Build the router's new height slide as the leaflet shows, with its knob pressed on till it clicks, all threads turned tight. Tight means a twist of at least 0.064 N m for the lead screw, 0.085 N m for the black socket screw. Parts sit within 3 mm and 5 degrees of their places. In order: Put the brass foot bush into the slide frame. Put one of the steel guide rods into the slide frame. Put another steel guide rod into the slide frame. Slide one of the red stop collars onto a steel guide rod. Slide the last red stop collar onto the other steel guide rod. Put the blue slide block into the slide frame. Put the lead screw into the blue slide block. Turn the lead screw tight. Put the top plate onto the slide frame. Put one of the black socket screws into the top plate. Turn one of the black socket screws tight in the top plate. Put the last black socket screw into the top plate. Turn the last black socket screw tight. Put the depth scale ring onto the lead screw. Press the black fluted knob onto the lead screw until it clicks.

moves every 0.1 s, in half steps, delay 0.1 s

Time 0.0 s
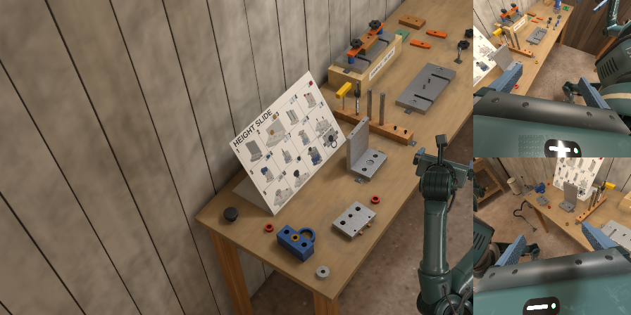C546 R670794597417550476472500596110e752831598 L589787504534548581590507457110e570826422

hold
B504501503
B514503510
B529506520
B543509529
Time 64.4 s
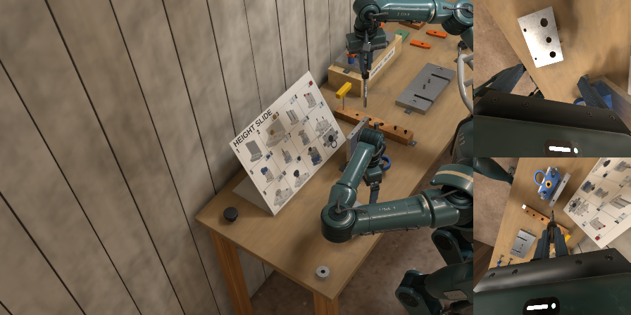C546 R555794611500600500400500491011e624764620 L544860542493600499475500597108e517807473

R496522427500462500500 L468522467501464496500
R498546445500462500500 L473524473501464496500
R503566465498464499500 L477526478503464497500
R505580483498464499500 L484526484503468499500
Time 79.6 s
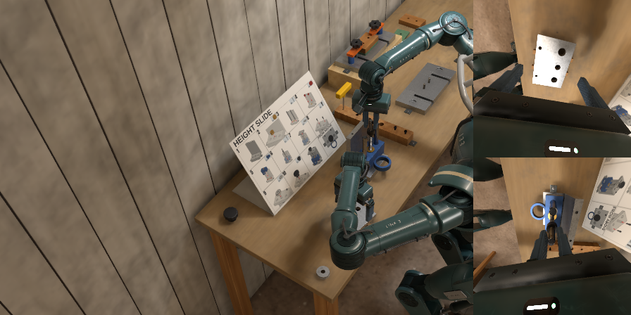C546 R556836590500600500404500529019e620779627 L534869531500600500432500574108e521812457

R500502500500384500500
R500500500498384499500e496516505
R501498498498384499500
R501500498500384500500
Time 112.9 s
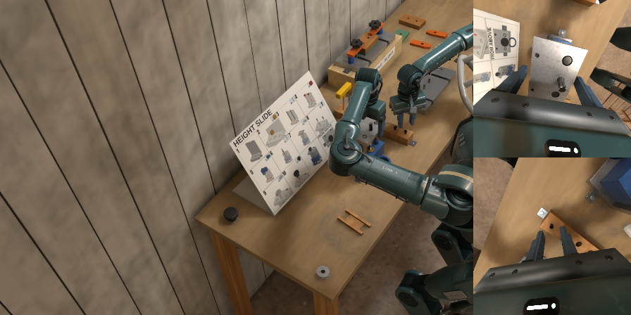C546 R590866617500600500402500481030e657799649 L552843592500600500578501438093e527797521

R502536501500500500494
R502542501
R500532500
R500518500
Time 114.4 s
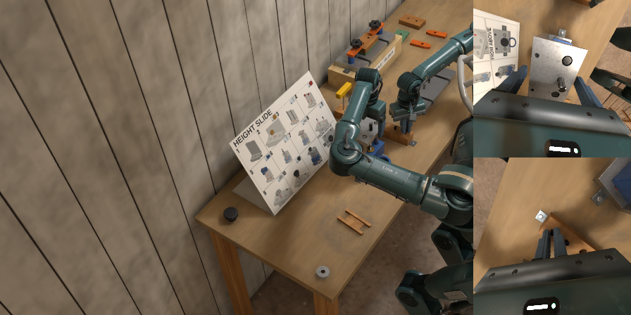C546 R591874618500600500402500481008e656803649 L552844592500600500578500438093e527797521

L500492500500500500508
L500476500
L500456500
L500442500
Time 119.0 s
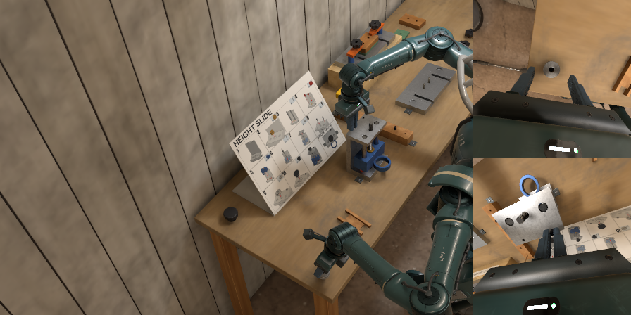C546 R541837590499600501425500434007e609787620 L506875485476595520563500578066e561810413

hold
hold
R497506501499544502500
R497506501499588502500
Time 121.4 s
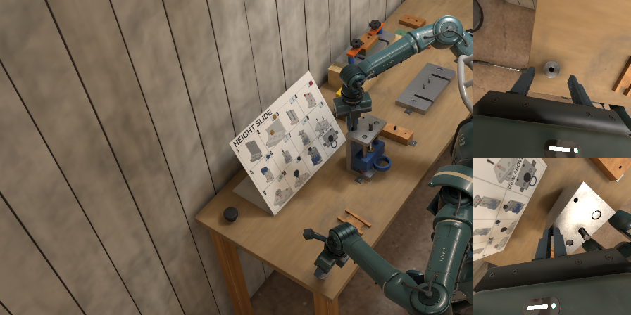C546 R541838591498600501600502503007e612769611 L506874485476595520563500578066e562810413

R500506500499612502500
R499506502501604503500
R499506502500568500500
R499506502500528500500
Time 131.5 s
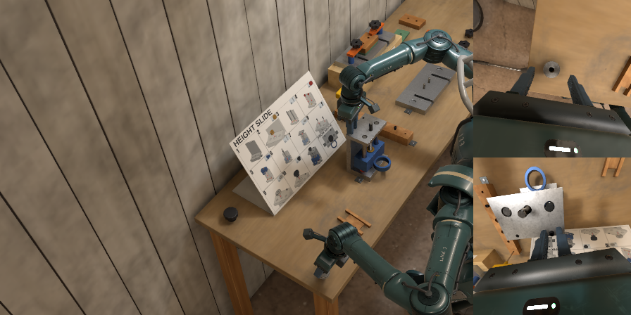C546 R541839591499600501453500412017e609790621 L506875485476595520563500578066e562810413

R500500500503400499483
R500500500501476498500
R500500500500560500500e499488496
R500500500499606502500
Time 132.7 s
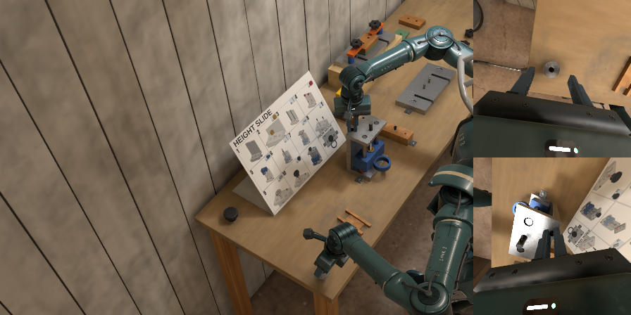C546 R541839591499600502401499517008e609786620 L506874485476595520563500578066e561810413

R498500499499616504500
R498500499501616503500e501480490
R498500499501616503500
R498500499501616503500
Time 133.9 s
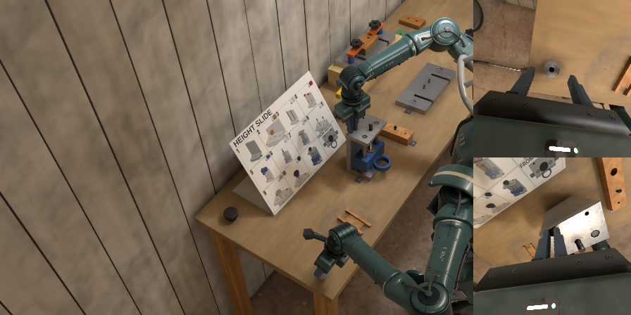C546 R541839590499600501589500545008e611775615 L506875485476595520563500578066e561810413

R499502502501616503500
R499502502499618502500e503472476
R499502504499616502500
R499502504501616503500
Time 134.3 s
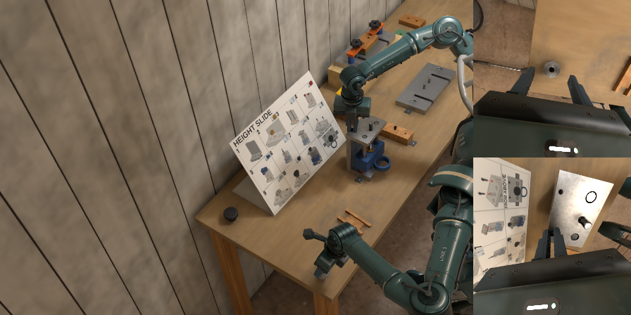C546 R541839590499600501593501464008e611770611 L506874485476595520563500578066e561810413

R501502504501610503500
R501502504501572503500
hold
hold
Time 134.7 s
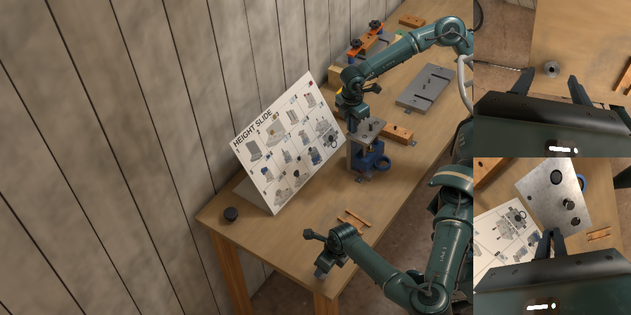C546 R541839590498600501556502417008e612766606 L506875485476595520563500578066e561810413

hold
R500500500500500500500
hold
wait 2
R501500503501452498510
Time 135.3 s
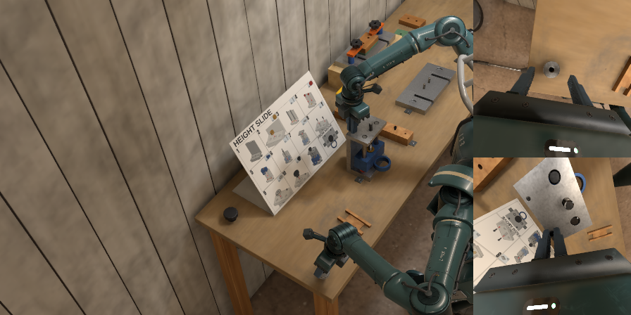C546 R541839590498600501553502416008e612765606 L506875485476595520563500578066e561810413

R501502503501406498509
R501502503501384498500
R500500500501382498500
R498500499501384498500
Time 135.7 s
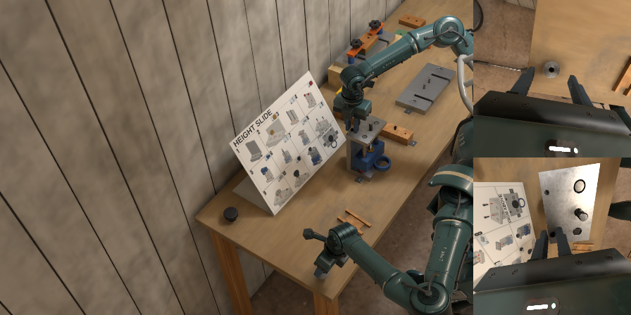C546 R541839591498600501584502445017e612769610 L506874485476595520563500578066e561810413

R498500499501384498500
R500500500501384498500
R500500500501384498500
R500500500501384498500e498516512
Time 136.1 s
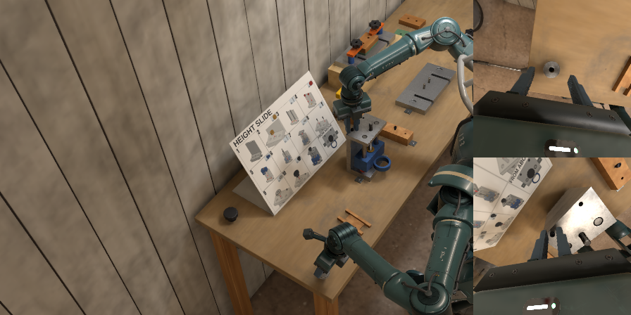C546 R541839591499600501594501535017e611774614 L506875485476595520563500578066e562810413

R500500500501382498500
R500500500501382498500
R501500498501384498500
R500500500501384498500
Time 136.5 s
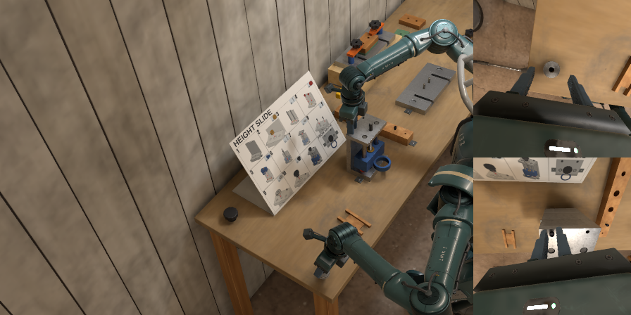C546 R541839591499600502536499593017e611778617 L506874485476595520563500578066e561810413

R501500498500384500500
R500500500501382498500
R500500500501384498500e499512504
R500500500501384498500
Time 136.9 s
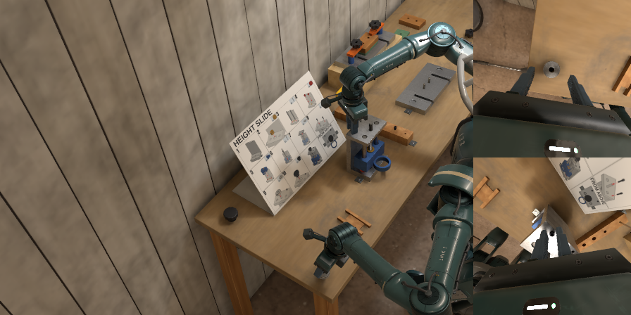C546 R541839591498600502456498590017e610782619 L506875485476595520563500578066e561810413

R498498499501384498500
R500498500501382498500
R500500500501384498500
R500502500501384498500
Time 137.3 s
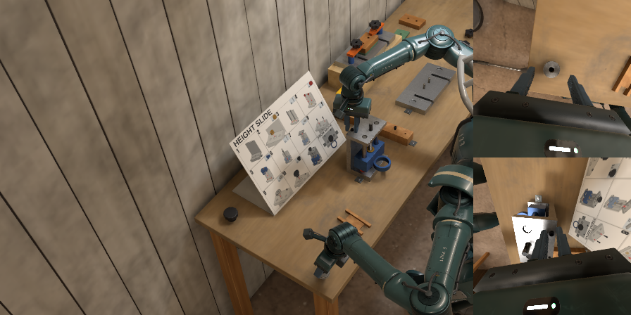C546 R541839591498600502404498527017e610785620 L506874485476595520563500578066e562810413

R500500500501384498500
R500500500501382496500e497508501
R501500498501384498500
R501500498501384498500
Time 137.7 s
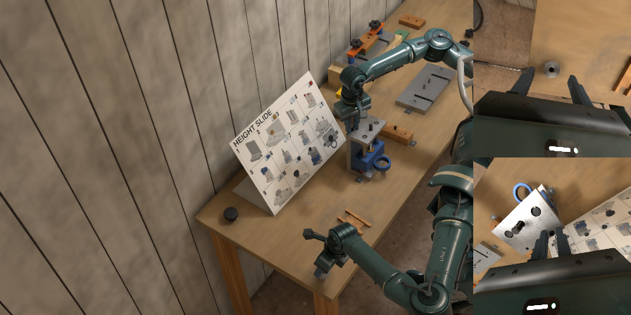C546 R541839591498600501415499447017e609788621 L506874485476595520563500578066e562810413

R500500500501382498500
R498500499501384498500
R498500499501398498483
R500500500501476498500
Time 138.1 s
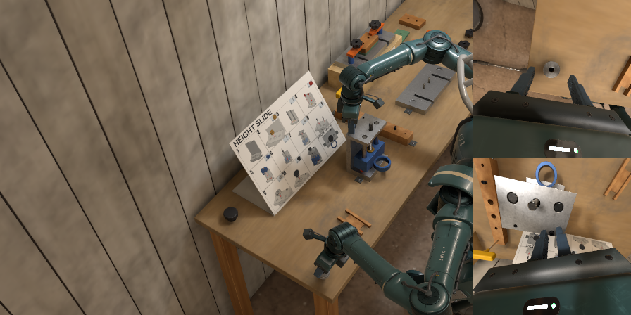C546 R541839591498600501482501402017e609791622 L506875485476595520563500578066e561810413

R500500500500560500500
R500500500499608502500e503484497
R500500500499616502500
R501500498499616502500
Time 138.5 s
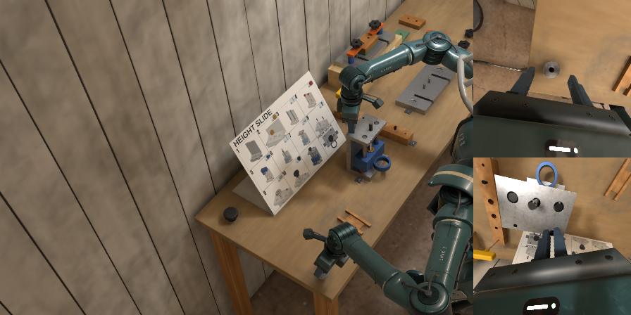C546 R541839591499600501463501407009e609790621 L506875485476595520563500578066e561810413

R501500498499616502500
R501500498499616502500
R501500498499616502500
R499500497499618504500
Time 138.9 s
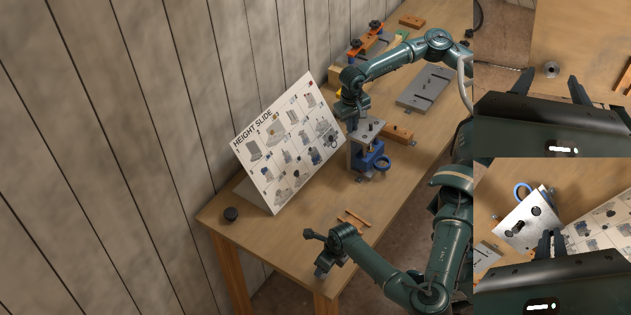C546 R541839591499600501410500456009e609788621 L506874485476595520563500578066e562810413

R499500497499616504500e504480495
R499500497499616502500
R499500497499616502500
R498500499501618504500
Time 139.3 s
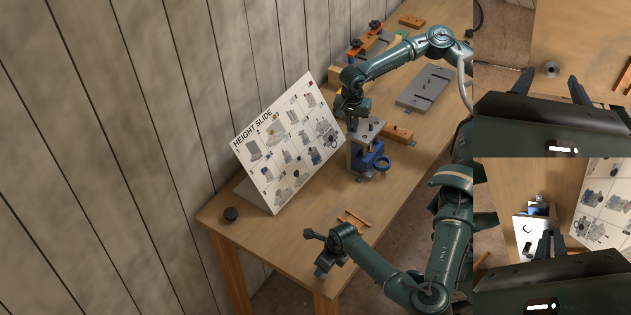C546 R541839591499600501411499546009e610784620 L506874485476595520563500578066e562810413

R498500499501616504500
R498500499499616502500
R498500499499616502500e503478490
R498500499499618502500
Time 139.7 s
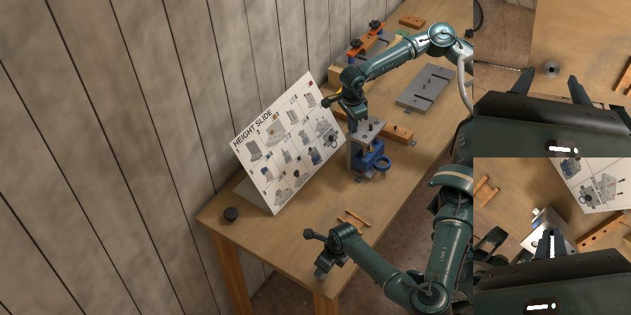C546 R541839591499600501475498597009e610781619 L506874485476595520563500578066e562810413

R497502501501618504500
R497502501501616503500
R497502501501616503500
R497502501499616502500
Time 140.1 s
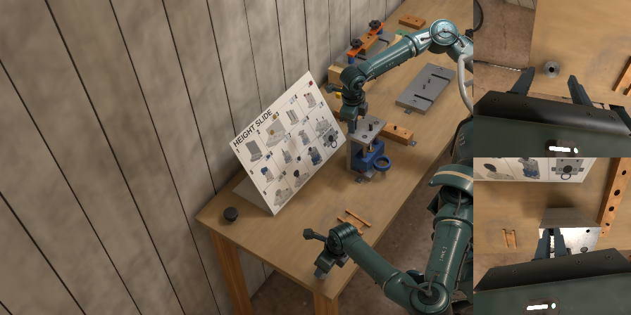C546 R541839590499600501555500583009e611777616 L506874485476595520563500578066e561810413

R499502504499618502500e503474482
R499502504501616503500
R499502504501616503500
R499502504501616503500
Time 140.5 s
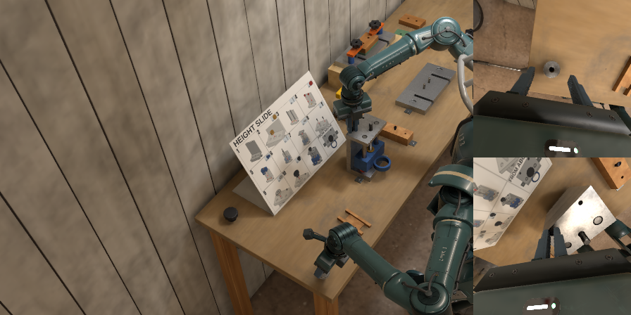C546 R541839590499600501599501515008e611772613 L506875485476595520563500578066e561810413

R499502504499618502500
R501502504501618503500
R501502504501610503500
R501502504502570501500
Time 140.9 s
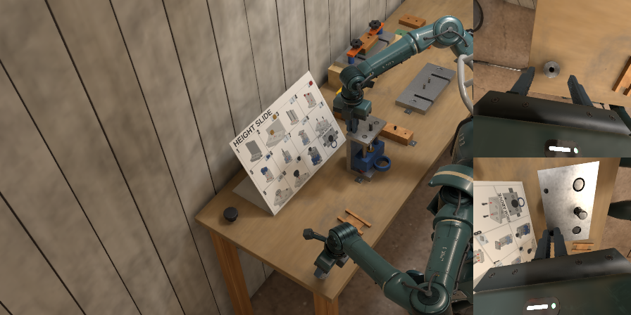C546 R541839590498600501577502437008e612768609 L506875485476595520563500578066e561810413

hold
R501502504500504500500
hold
R501502504501492498510
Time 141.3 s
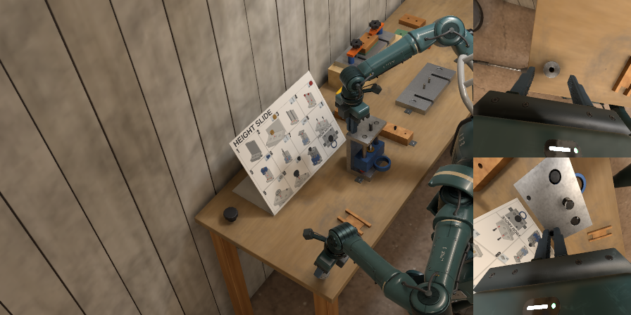C546 R541839590498600501554502416008e612766607 L506875485476595520563500578066e561810413

R501502504501454498509
R501502503501410498500
R500500500501388498500
R501498498501382498500
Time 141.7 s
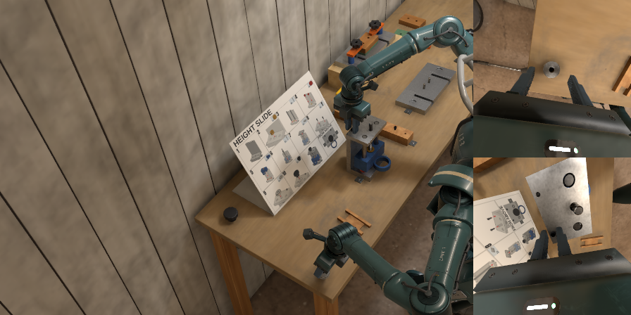C546 R541840591499600501577502436017e612768609 L506875485476595520563500578066e561810413

R500500500501384498500
R500500500501384498500
R500500500501384498500e500516513
R500500500501384498500
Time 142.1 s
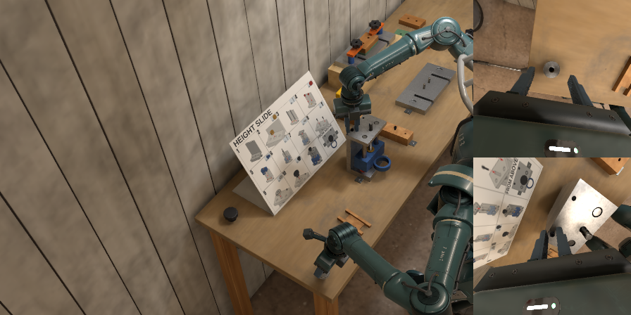C546 R541839591499600501599501515017e611773614 L506874485476595520563500578066e561810413

R501500498501382498500
R500500500501382498500
R500500500501382498500
R500500500501384498500
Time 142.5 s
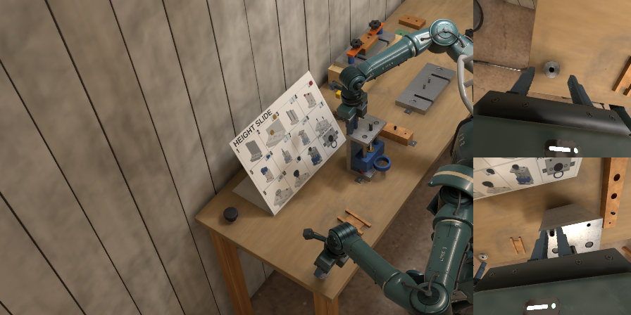C546 R541839591499600502555499584017e611777616 L506875485476595520563500578066e562810413

R500500500501384498500
R500500500499384497500
R501500498499384497500e498512506
R498500499501384498500
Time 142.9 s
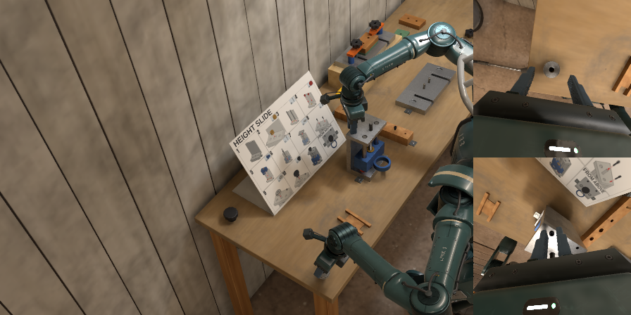C546 R541839591499600502475498597017e610782619 L506874485476595520563500578066e562810413

R500500500501382498500
R500500500501384498500
R500498500501384498500
R500500500501384498500
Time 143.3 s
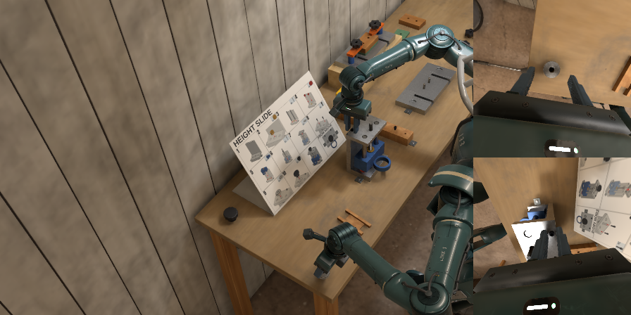C546 R541839591499600502411498546017e610785620 L506875485476595520563500578066e562810413

R500500500501384498500
R500500500501384498500
R499500497501384498500
R501500498501382498500e497508501
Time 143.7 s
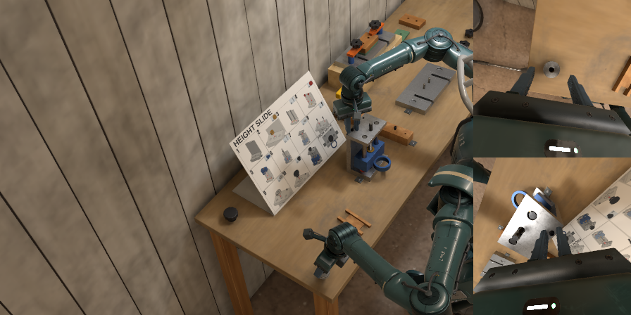C546 R541839591498600502406499466017e609788621 L506875485476595520563500578066e562810413

R500500500501382498500
R500498500501384498500
R500500500501384498500
R500500500501400498482
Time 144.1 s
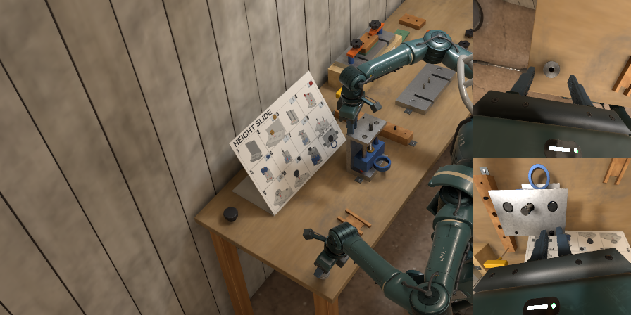C546 R541839591498600501463501407017e609790622 L506875485476595520563500578066e562810413

R500502500501476498500
R500500500500560500500
R500500500499606502500e503482497
R500500500499616502500
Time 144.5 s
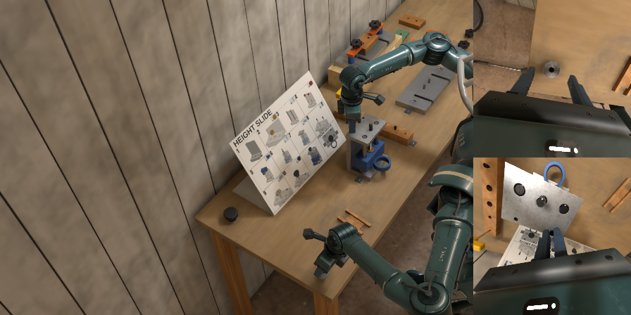C546 R541839591499600502482501402008e609791622 L506874485476595520563500578066e562810413

R500500500499616502500
R500500500499618502500
R498500499499616502500
R498500499499616504500
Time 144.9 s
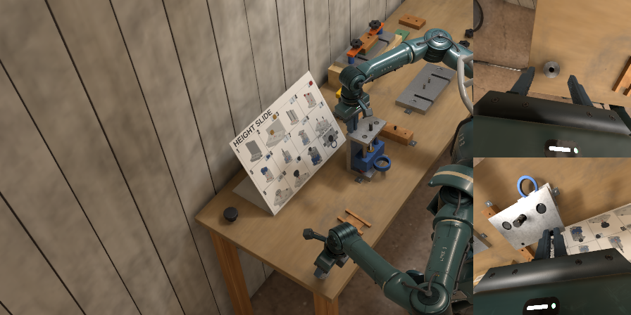C546 R541839591499600501421500438008e609788621 L506875485476595520563500578066e562810413

R498500499499618504500
R498500499499618504500
R498500499499618502500e504478493
R498500499501616503500
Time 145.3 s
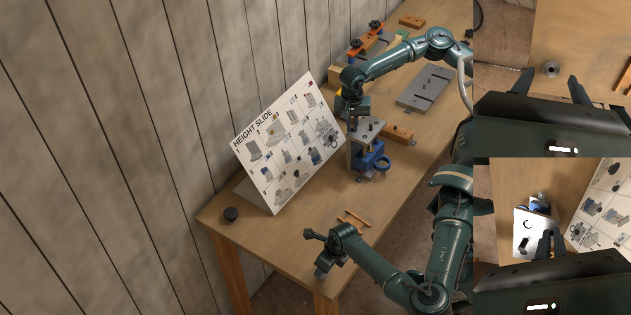C546 R541839591499600501404499528008e610786620 L506874485476595520563500578066e562810413

R498500499501616503500
R498502499499616504500
R498502499499616504500
R498502499499616502500
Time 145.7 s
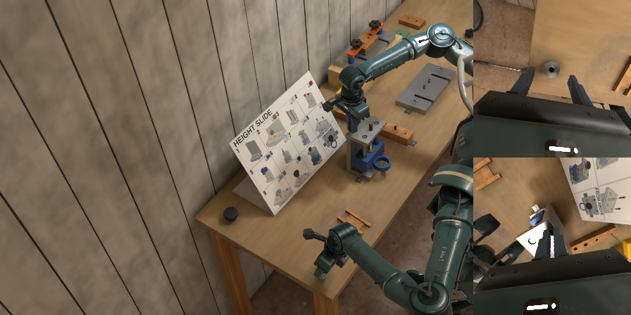C546 R541839591499600501455498590008e610782619 L506874485476595520563500578066e562810413

R498502499501616503500
R497502501501618503500
R497502501501618503500e502476486
R497502501499616502500
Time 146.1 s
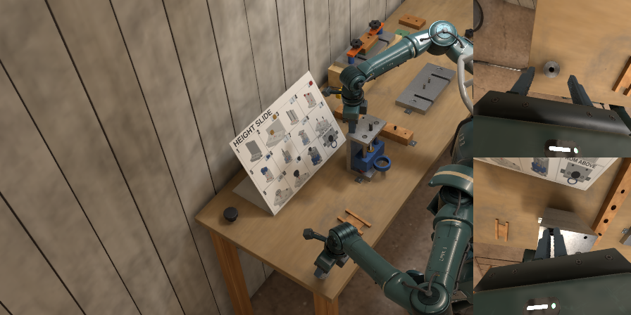C546 R541839591499600501537499593008e611779617 L506874485476595520563500578066e561810413

R499502502499616502500
R499502502499616502500
R499502502501618503500
R499502502501618503500
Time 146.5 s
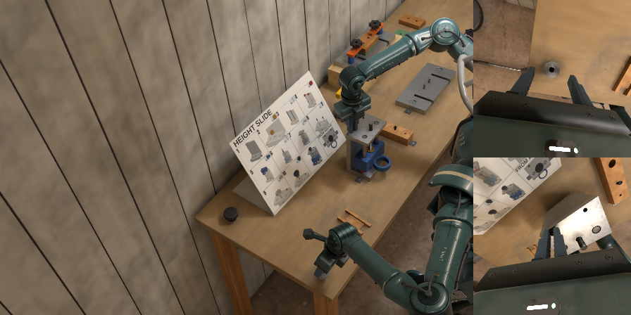C546 R541839590499600501593500536008e611774615 L506875485476595520563500578066e561810413

R499502504501618503500e503474478
R499502504499616502500
R499502504501616503500
R501502504501608503500
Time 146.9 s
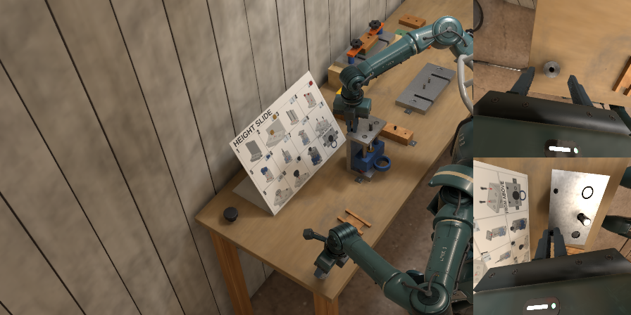C546 R541839590499600501593502463008e611770610 L506875485476595520563500578066e561810413

R501502504502572501500
hold
R501502503500504500500
hold
